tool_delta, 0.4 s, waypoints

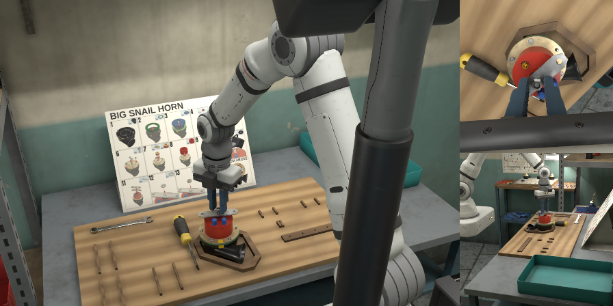R -38 702 964, 0 100 -1, 86 0 -51, 19. Base. Camera 1704, -1 50 87, 100 1 0

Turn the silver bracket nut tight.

R499500499499500461481
